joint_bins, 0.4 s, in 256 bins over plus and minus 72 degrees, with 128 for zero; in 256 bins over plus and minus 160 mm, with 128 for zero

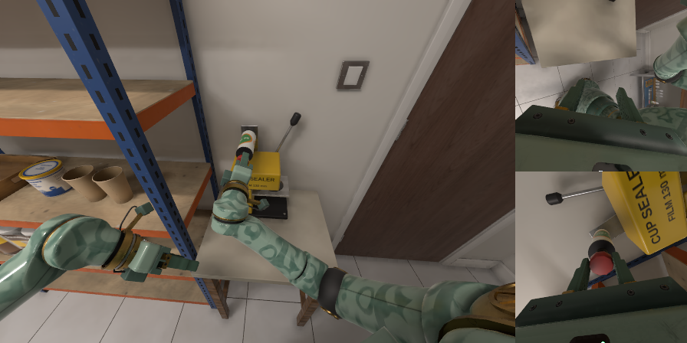R joints 33 4 -38 107 -34 -89 12, 594 -157 334, 90 -44 0, 15 29 -94, 40. L joints 57 42 -58 120 -120 84 -3, 397 58 227, -6 -62 -78, -66 -56 50, 58. Torso joints 300. Base. Head -22 38. Camera 160 -33 648, 73 -29 -62, -37 -93 0

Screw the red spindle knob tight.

121 118 138 128 116 143 180 82 128 128 128 128 128 128 128 135 128 128 128 128 128 128
